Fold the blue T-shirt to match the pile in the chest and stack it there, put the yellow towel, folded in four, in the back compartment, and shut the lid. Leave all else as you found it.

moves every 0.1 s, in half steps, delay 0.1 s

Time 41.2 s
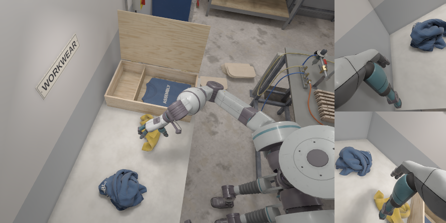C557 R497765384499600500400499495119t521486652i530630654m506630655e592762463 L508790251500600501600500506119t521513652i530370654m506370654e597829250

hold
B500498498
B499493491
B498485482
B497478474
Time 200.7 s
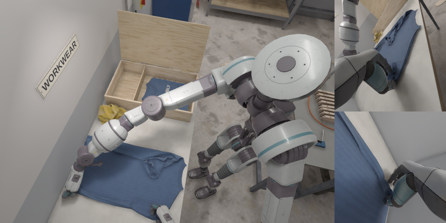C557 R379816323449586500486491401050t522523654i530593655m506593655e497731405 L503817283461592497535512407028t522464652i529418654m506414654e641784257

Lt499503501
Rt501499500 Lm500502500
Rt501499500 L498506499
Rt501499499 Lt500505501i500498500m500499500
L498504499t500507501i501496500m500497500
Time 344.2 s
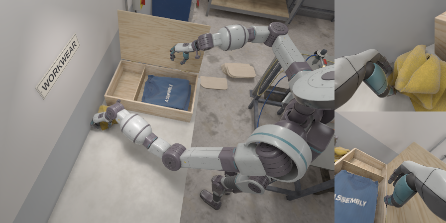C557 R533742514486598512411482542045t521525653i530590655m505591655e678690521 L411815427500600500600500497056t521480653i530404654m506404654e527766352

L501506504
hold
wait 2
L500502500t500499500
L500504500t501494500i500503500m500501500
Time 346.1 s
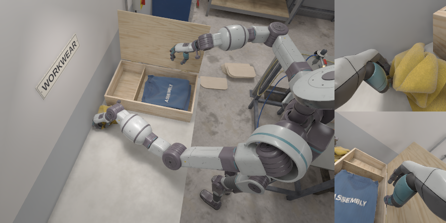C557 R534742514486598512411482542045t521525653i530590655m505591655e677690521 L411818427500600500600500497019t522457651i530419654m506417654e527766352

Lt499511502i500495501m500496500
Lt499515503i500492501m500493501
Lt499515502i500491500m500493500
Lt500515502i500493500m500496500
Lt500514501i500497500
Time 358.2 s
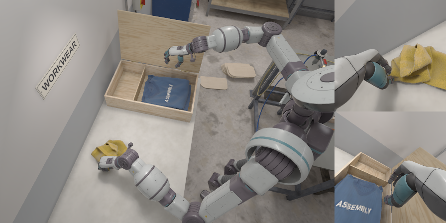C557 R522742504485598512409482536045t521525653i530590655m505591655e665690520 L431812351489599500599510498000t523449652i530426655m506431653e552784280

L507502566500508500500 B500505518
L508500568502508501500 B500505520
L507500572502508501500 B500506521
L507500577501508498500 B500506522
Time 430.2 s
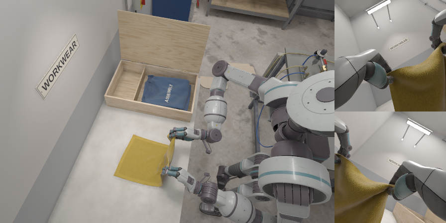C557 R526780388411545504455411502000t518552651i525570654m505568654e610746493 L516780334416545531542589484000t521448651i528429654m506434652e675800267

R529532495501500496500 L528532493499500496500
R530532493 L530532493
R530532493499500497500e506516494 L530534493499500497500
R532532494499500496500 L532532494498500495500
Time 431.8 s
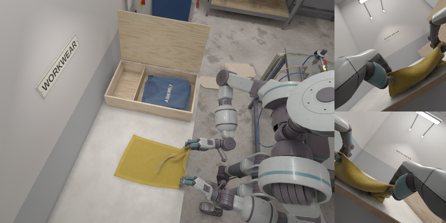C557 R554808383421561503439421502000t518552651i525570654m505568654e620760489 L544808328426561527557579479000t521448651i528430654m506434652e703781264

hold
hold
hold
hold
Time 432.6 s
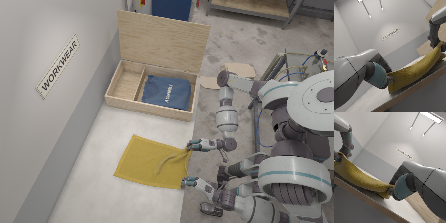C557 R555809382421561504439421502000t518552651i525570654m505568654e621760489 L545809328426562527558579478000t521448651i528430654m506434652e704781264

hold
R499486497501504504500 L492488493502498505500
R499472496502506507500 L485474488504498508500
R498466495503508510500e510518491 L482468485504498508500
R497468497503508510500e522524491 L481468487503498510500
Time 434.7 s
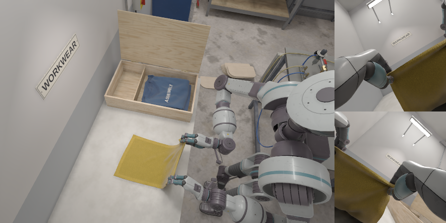C557 R540779382418553522447416506000t518552651i525570654m505568654e615766482 L520779323419553524551584485000t521448651i529430654m506434652e680797265

R457480508501504490500e473484499 L454480505497500490500
R458482511501504490500e473484499 L455482508496500488500
R457480513502506488500e473484499 L455482508496500488500
R456480512500506487500e472482496 L453480507495498490500e417522490
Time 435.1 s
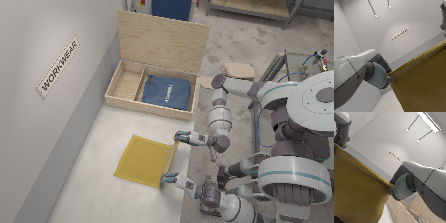C557 R531775384424559526440420508000t519552651i525570654m505568654e608763481 L511775325423560523558580483000t521448651i529430654m506434652e664803264

R456482510500504487500e472482496 L453482507495498490500
R456482510501504490500e473484497 L454482505498500489500
R456480512501506490500e472482495 L454480505498500489500
R458482511501506490500e474482495 L456482506497500490500
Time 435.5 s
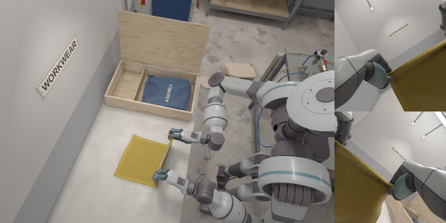C557 R521771386430565529434425509000t519552651i525570654m505568654e602759480 L501771326428566522564575482000t521448651i529430654m506434652e645807262

R474488508500502494500e484488499 L472488503
Re497496503 L490498499499500497500
hold
R503496503
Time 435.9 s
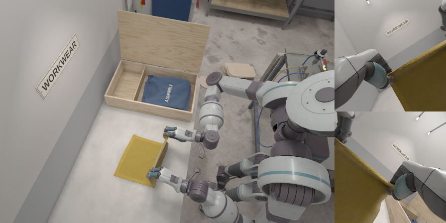C557 R517769387433568531431428510000t519552651i525570654m505568654e600758479 L496769327431569521566572481000t521448651i529430654m506434652e639808262

hold
R497504503501500498500 L494506498
R482508509500502494500 L480510502498500495500
R466512513499502489500 L466514507496502488500
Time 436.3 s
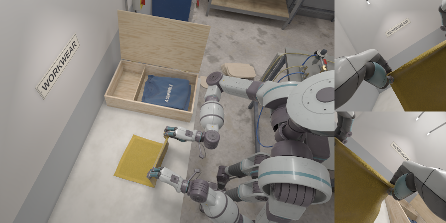C557 R517769387434568531431429510000t519552651i525570654m505568654e599758479 L496769327431569521566572481000t521448651i529430654m506434652e637808262

R456514517501502485500 L456514512494502485500
R454514518501502484500e485482501 L451516513493502485500
R455514518501504485500e483480500 L452516511493502485500
R456514517501504485500e484484499 L454516510494502485500
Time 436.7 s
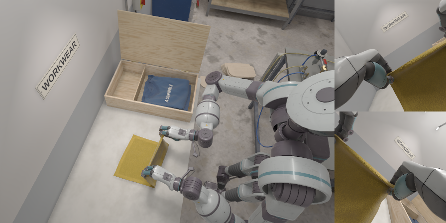C557 R508772390442575533424436511000t519552651i525570654m505568654e596755478 L487772330439577519573564476000t522448651i529430654m506434652e621808262

R456514517501502485500e484488499 L456516510494504485500
R455514518499502485500e484488499 L454516511494504485500
R455516520500502483500e484486497 L452516511494502485500
R455514520501502485500e485486495 L452514511494502485500
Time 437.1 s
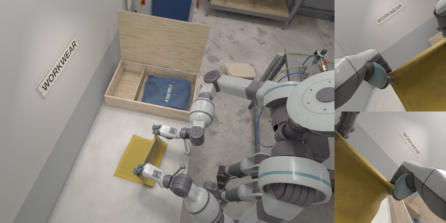C557 R499776393451580535418445513000t519552651i525570654m505568654e592753477 L478776334448583518579555472000t522448651i529430654m506434652e606806262

R455514518501504485500e483486494 L454516511494502485500
R455516518501504485500 L454516510494502485500
R455516518501502485500 L454518510494502485500
R458522517499502485500 L456522510494504485500
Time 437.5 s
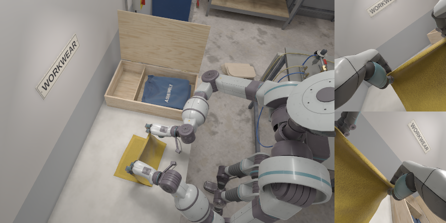C557 R491778396460584537413453514000t519552651i525570654m505568654e588751475 L470778336456588516583547469000t522448651i529430654m506434652e596804264

R462526517499502485500 L459528509494504485500
R464530517499502485500e484492492 L462532506494504485500
R467536516499500485500 L465536505494504487500
R468538514499500485500 L466538505494506487500
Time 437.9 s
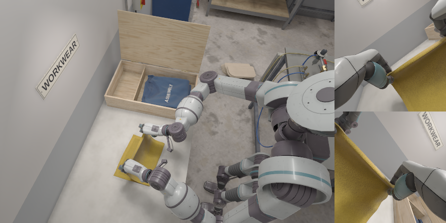C557 R482784399472589537408464515000t519552651i525570654m505567654e584749472 L462785339467594513587535464000t522448651i529430654m506434652e583800266

R469540515499500485500 L466540505493506485500
R469540515499500485500 L466540505493504485500
R469542517499502485500 L466542505494504487500
R469542517499502485500e486496487 L466542505494506487500
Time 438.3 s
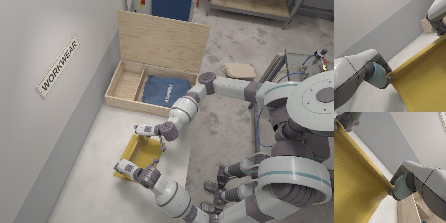C557 R476793401482591537404475516000t519552651i525570654m505567654e581750468 L455793342478597510588524459000t522448651i529430654m506434652e575797268

R469542515499500485500 L467542503494506487500
R469538515498500487500 L467540503494504487500
R481526512499500491500 L478528501495502490500
R492510510
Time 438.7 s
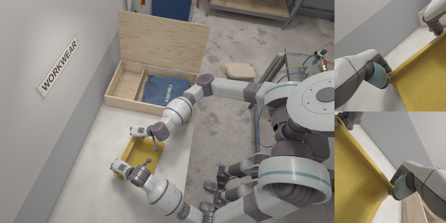C557 R470801402492593536402486516000t519552651i525570654m505567653e577750465 L449801344487599507588514455000t522448651i529430654m506434652e568794271

L499502496
hold
hold
hold
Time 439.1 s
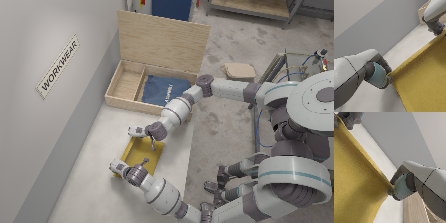C557 R469801403493593536402486516000t519552651i525570654m505567653e577750465 L449801344488599506588514455000t522448651i529430654m506434652e568793271

R495516507499502497500 L495516496497500497500
R493526508498502493500 L492526499496500494500
R494532506497500490500 L490532499496500492500
R492530506497500490500 L490530499494500492500
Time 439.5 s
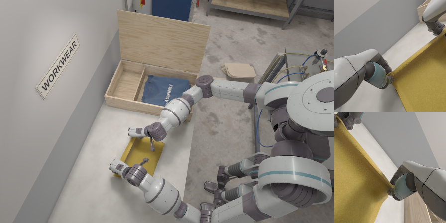C557 R469804403496593535402489517000t519552651i525570654m505567653e577751463 L448805344491599505588510454000t522448651i529430654m506434652e567793272

R492530506499500491500 L492530499494500492500
R494530506499500491500e493498491 L491530501494500492500
R494530506499500491500 L491530501496500492500
R494524506499500491500t507529487 L493524502496500492500
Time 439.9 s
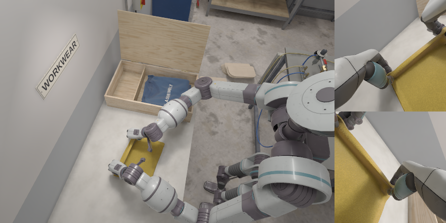C557 R467810403502594534401496516000t519552651i525570654m505567653e575751460 L447811345497600501589503454000t522448651i529430654m506434652e564792275

R496518505t506521491i504482493m501494497 L496518501t503479491i501518493m501504499
R497512503t504505498i504492497m501499499 L496512499t501495498i501507498m500498501
R499506504t502494502i503500500m500503501 Lt499506501i501500500m500495502
Rt501492502i501501500m500504501 Lt498507502i499499500m500495502
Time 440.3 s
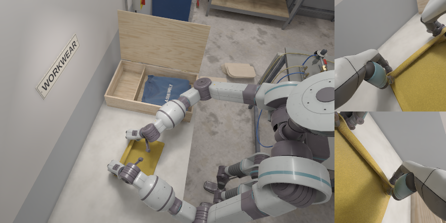C557 R466814403505594534401500516000t521551652i529570654m506568653e574752459 L446814345500600500589500454000t523449652i531429655m506433653e563791276

Rt501492502m500504501 L500502500t499507502m500496502
Ri500501500 Lt499506501i499498500m500497501
Ri500502500m500502500 Lt500502500i500498500
Li500499500m500499500
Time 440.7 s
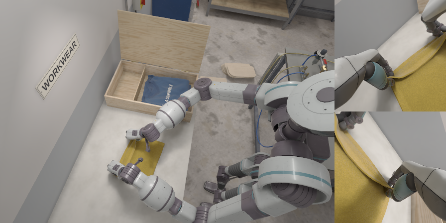C557 R466814404505594534401499516008t522544654i530571654m506572654e575752459 L446814345500600500589500454008t521456654i530428655m506428655e563791276

R498500499t500499500i500502500m500502500 L497500501t501501500i500498500m500498500
hold
Ri500501500 Lt500501500
Ri500501500 Lt500501500i500499500
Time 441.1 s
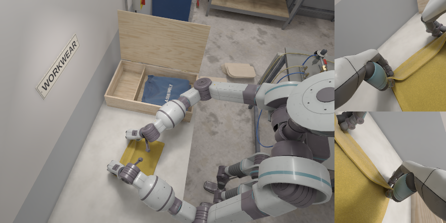C557 R466814404505594534401499516011t522542654i530574654m506574654e574752459 L445814345500600500589500454012t521458653i530426655m506426655e563791276

R497500501498500499500t500498499i500502500m500502500 L498500499t500502500i500498500m500498500
Rt500499500i500501500m500501500 L497498501t500501500i500499500m500499500
R495500502497500501500t500496500i500503500m500503500 L496498501t500503500i500497500m500497500
R495500502t500498500i500502500m500501500 L496500501t500501500i500499500m500499500
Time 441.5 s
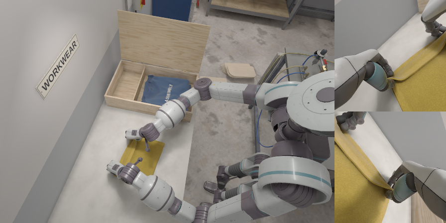C557 R465814404505594533401500516015t522540653i530576654m506576654e574752459 L445814345500600500589500454015t521460653i530424654m506424655e562791276

R497500503498500499500t500496500i500504500m500504500 L496500501t500504500i500496500m500496500
R497498503498500499500t500499500i500501500m500501500 L495498502t500501500i500499500m500499500
R495498502t500496500i500504500m500504500 L495498502t500504500i500496500m500496500
R495498502497500501500t500499500i500501500m500501500 L495498502t500501500i500499500m500499500
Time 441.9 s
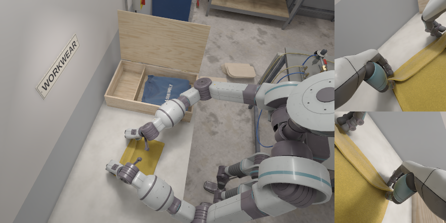C557 R464813404505595532401500516020t521538653i530578654m506578654e575752459 L444814346500600500589500454021t521462653i530422654m506421655e562790276

R496496501t500495500i500504500m500504500 L495496502t500504500i500496500m500496500
R497490503497500501500t500499500i500501500m500501500 L495490502t500501500i500499500m500499500
R499480504494496500500t500496500i500504500m500504500 L497480503500504500500t500504500i500496500m500496500
R500470506489492501500t500499500i500501500m500501500 L496472505500508500500t500501500i500499500m500499500
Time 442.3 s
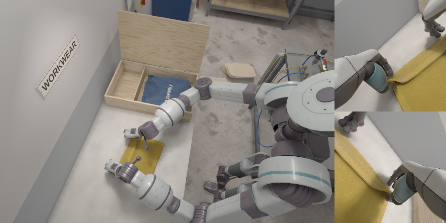C557 R464811405504596529401500515027t521534653i530582654m506582654e575751461 L443811346500600500588500453027t521466653i530418654m506418655e560789277

R501462509487492502500t500496500i500504500m500504500 L497464508500508500500t500504500i500496500m500496500
R503460510487492502500t500499500i500501500m500501500e514482532 L497462508498508499500t501501500i500499500m500499500
R501460509487490502500t500496500i500504500m500504500e512480532 L495460507500510500500t501504500i500496500m500497500
R499460508489492501500t500496500i500503500m500504500 L495462507501510498500t500504500i500496500m500497500
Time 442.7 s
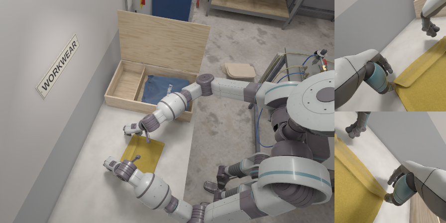C557 R464803406501598520400499509033t521531653i530585654m506585655e578747467 L442803348499600500585500447033t521469653i530415655m506415655e556786277

R501478503494494500500i500503500 L499478504i500497500
L497492501
R500502500498500499500 L500502500500500500500
hold
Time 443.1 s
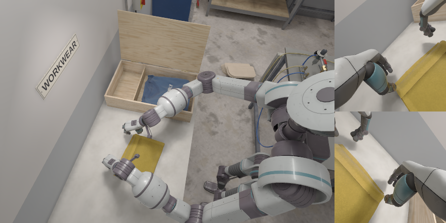C557 R464800406501598517400500506040t521528653i530588655m506588655e579747469 L442800348500600500583500445039t521472653i530412655m506412655e554785277

L500498500
R506498502500498500500i500501500 L500498500t500501500m500499500
R523488508496490501500 L504488508500508500500i500499500
R543476517492480499500t500499500m500501500 L509476518500516500500
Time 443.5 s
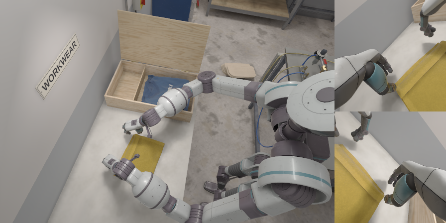C557 R466799407500599516400500503041t521528653i530589655m506589655e581746472 L442799349500600500582500443040t521472653i530412655m506411655e554785277

R553468523488476498500 L510468525500520500500t500501500i500499500m500499500
R556470522486474497500t500498500i500501500m500501500 L512468525500522500500i500499500
R554470521486474497500m500501500 L511470523501522498500t500501500i500499500m500499500
R553470518488474498500i500501500e552474556 L509472522501520498500
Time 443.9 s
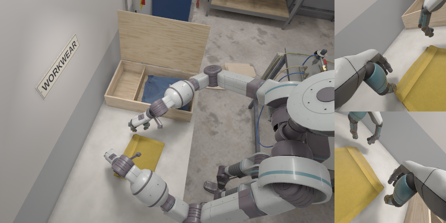C557 R476794410499600509401500487043t521527653i530589655m506590655e590744481 L444793354499600500573500432042t521473653i530411655m506411655e551782277

R553470518488474498500i500501500m500501500 L507470522500520500500t500502500i500499500m500499500
R550472520489476496500 L507472522500520500500
R533480514491484497500 L506482515501512498500
hold
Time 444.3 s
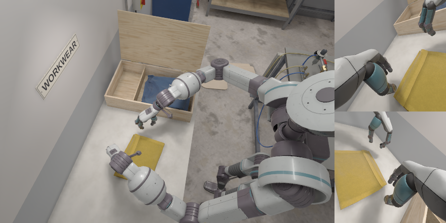C557 R487787414499600501405499469044t521526653i530590655m506591655e602738493 L446787358499600500563500422045t521475653i530410655m506410655e546779279

hold
hold
hold
hold
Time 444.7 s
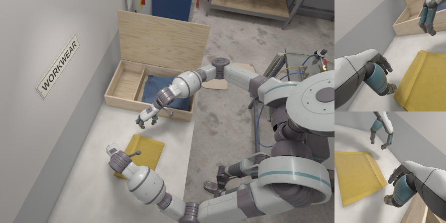C557 R487787414500600500405500468044t521526653i530591655m506591655e602738493 L446787358500600500563500422045t521475653i530410655m506410655e546779279

R492512493500508500500t501501500m500499500 L506510494499492502500t501498500i500501500m500501500
R482524483499516502500t501507499i500496499m500498499 L510522489501486503500t501493499i500504499m500503499
R479530476501520503500t500502500i500499500m500498500 L513530486502482501500t500498500i500501500
R477526475501520503500t500504500i500496500m500496500 L512526485501482503500t500496500i500504500m500505500
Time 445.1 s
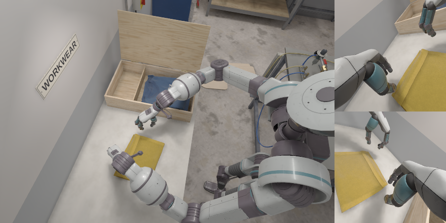C557 R484791411499600500403499478038t522530653i530588654m506589654e600742490 L448791356499600501569501428038t522471653i530412654m506412654e551782277

R478526478501520503500t500503500m500496500 L511526487501482503500t500497500m500504500
R479530480501520504500i500496500m500495500 L513528488501482503500t500496500i500504500m500505500
R479528480501520504500t500503500i500496500m500495500 L513526488501482503500t500496500i500504500m500504500
R480528478499520502500t500503500i500496500m500495500 L513526488501482503500t500496500i500504500m500505500
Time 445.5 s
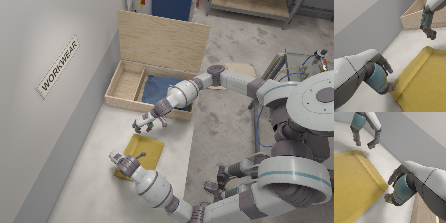C557 R479797407497600500400497492031t522533653i530584654m506583654e595748483 L450797353498600501578503438030t522467653i530416654m506418654e557787275

R478528478499520502500t500503500i500496500m500495500 L513528488501482503500t500496500i500504500
R478528478501520504500t500503500i500496500m500495500e480522467 L513528488501482503500t500496500i500504500m500504500
R482528479501520504500t500503500i500496500m500496500 L512528489501482503500t500496500i500504500m500503500
R485528482501520503500t500503500i500496500 L511528491501482503500i500502500m500501500
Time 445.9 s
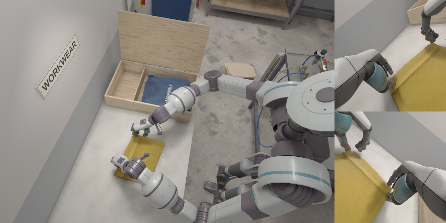C557 R474803402495600500400495507022t522536653i530579654m506577654e591753476 L453803351496600502586505449020t522462653i530421654m506422654e564792275

R486528485501514503500t499504500i500497500 L511528493500486500500t501489497i500507498m500504499
R488526487502510501500t500506498i500496499m500497499 L510528495500492500500t499500500i500501500m500501500
R493526491500508500500t499500500i500499500m500499500 L508526496500496500500t499500500
R494528492500506500500t500501500 L508528496500496500500t500495499i500503499m500502499
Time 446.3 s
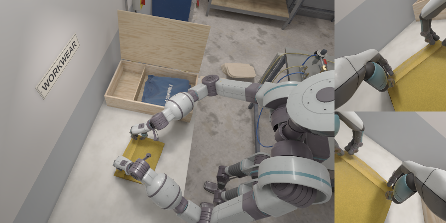C557 R472809399495600501401495516014t522541652i530575654m506575654e589757471 L455809349496600503590505456014t522459653i530424654m506424654e569795275

R496528492500506500500t501509498i500494498m500498499 L509526499500496500500t500502500i500499500m500499500
R496524492t500499500i500500501m500501500 L509526499500496500500t500496499i500503499m500502499
R497516497502502501500t500501500i500499500m501500500 L504516499t499504501i500498501m500499501
Rt499495502i500503501m500502501 Lt500503501
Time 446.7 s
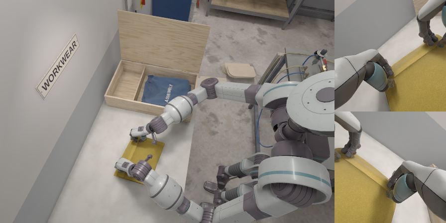C557 R471814398495600501402495519012t522542652i530574654m506575654e589760468 L456814349496600503591505458010t522456652i530426654m506425654e572797275

hold
hold
hold
L500502500
R500502500 L500504500
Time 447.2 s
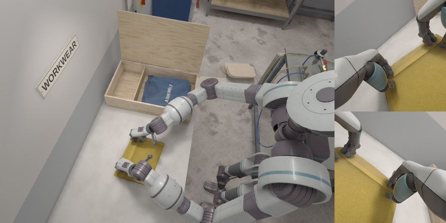C557 R471814398495600502402495519015t521540653i530575654m506576654e589760467 L456814349495600503591505458015t521460653i530424654m506424654e572797275

R500504500497502501500 L500504500
R500506500 L500504500
R500506500500500500500 L500504500499498502500
L500506500
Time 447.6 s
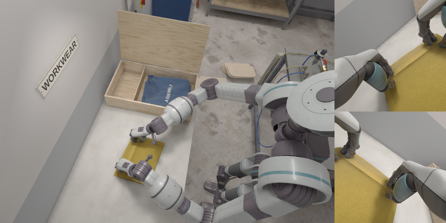C557 R471815398495600501402495520015t521540653i530575654m506576654e589761467 L456814349495600502591506459015t522460653i530424654m506424654e573797275

R500504500
R500504500i500501500
L498502499
R498504499t500499500i500502501m500502501 L497504501t500502500i500498501m500497500
Rt500498500i500503501
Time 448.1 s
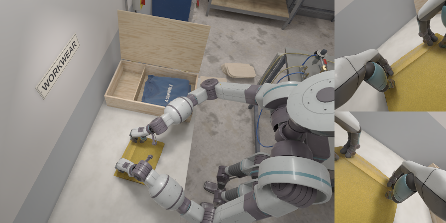C557 R471815398495600501402494520015t521540653i530575654m506576654e589761467 L456815349495600502591506459015t522460653i530424654m506424654e573797275

R496504501 L496502501t500502500i500497500m500496500
Rt501496499i500506500m500505500 L495502502t500504500i500495500m500495500
R494502500t501498499i500504500m500504500 L493502502t500504501m500496501
R493502502t501494500i499508500m500508500 L493502502t500506501i500493501m501493501
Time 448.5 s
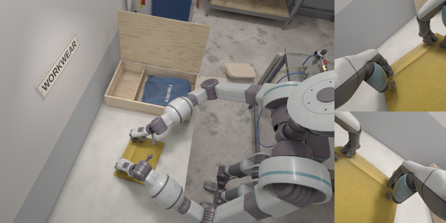C557 R471815398495600501402494520019t521538653i530577654m506577654e589761467 L456815349495600502591506459020t521462653i530422654m506421654e573797275

R493502502 L493502502t500506501i501494501
R493504502t500492501i500509501m500509501 L494502504t500507500i501492501m500492501
R493502502i500508501 L495502502t500505500i500495500m500495501
R493504502t500492500i500508501m500508501 L495504502t500507500i500493500m500493501
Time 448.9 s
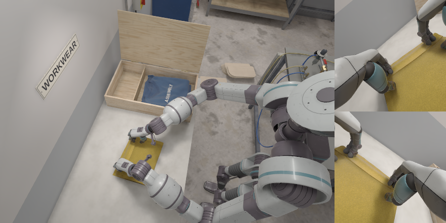C557 R470815398495600501402494520030t522533653i529583654m506583654e588761466 L455815350495600502591506459030t521467653i530417655m506416654e572797276

R495504502t500493500i500507500 L493504502m500495501
R495504502t500493500i501507500m500507501 L492502504t500507500i500493500m499493501
R492504504t500493500i501507500m500507501 Lt501507500i500494500m499493501
R492504504i501506500 L495504502t501507500i500494500m499493500
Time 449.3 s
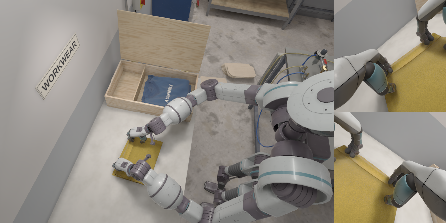C557 R469815398495600501402494520045t522525653i530591654m506591654e588761466 L454815350494600502591506459043t521473653i530410654m506411654e571796277

R492502504t500494500i500506500m500506500 L493504502t501506500i500494500m500493500
Ri500505500 L492502504t500506500m500493500
R493504502t500497500i500505500 L492502504t500506500i500494500m500493501
R493504502t500501500i500500501m500499500 L494502504
